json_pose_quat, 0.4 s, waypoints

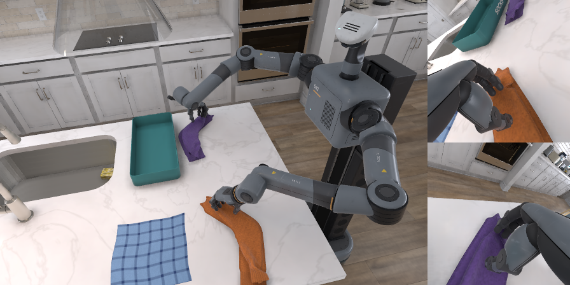R 603 -390 46, 0 0 -100, -73 -68 0, 47, tips 17 15 124, 26 78 124, 6 79 125, -15 79 121. L 577 216 42, 0 1 -100, -65 76 1, 46, tips 17 -15 123, 26 -78 125, 6 -78 124, -15 -79 121. Base. Camera 714 810 899, -12 -74 -66, -98 20 -5
{"right": {"position": [0.603, -0.390, 0.046], "rotation": [0.001, -0.917, 0.398, 0.000], "gripper": 0.047, "thumb": [0.017, 0.015, 0.124], "index": [0.026, 0.078, 0.124], "middle": [0.006, 0.079, 0.125], "ring": [-0.015, 0.079, 0.121]}, "left": {"position": [0.577, 0.216, 0.042], "rotation": [0.001, -0.346, 0.938, 0.003], "gripper": 0.046, "thumb": [0.017, -0.015, 0.123], "index": [0.026, -0.078, 0.125], "middle": [0.006, -0.078, 0.124], "ring": [-0.015, -0.079, 0.121]}, "base": [0.000, 0.000, 0.000]}

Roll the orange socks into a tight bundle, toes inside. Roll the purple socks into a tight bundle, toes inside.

{"right": {"position": [0.603, -0.390, 0.017], "rotation": [0.001, -0.918, 0.398, -0.002], "index": [0.027, 0.079, 0.124], "middle": [0.006, 0.079, 0.124], "ring": [-0.016, 0.079, 0.121]}, "left": {"position": [0.577, 0.216, 0.014], "rotation": [0.002, -0.346, 0.938, 0.003], "gripper": 0.047, "index": [0.027, -0.079, 0.125]}}
